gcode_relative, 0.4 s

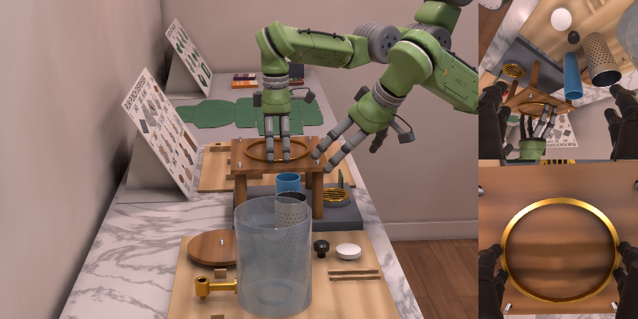R 598 12 168, 0 0 -100, 17 99 0, 126, tips 19 -78 144, 18 82 142, -18 82 142, -18 -78 144. L 513 273 242, 33 -47 -82, 82 57 0, 126, tips 18 74 146, 18 -74 147, -18 -74 147, -18 74 146. Base. Camera 914 1474 697, -14 -93 -35, -99 17 -4

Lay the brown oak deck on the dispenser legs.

T1 G91 G1 X-0.2 Y-0.4 Z-3.7
T1 M100 (thumb) 0.6 -19.1 -5.9
T1 M100 (index) -1.0 29.9 -9.1
T1 M100 (middle) -1.0 23.9 -8.0
T1 M100 (ring) -1.0 -29.7 -8.3
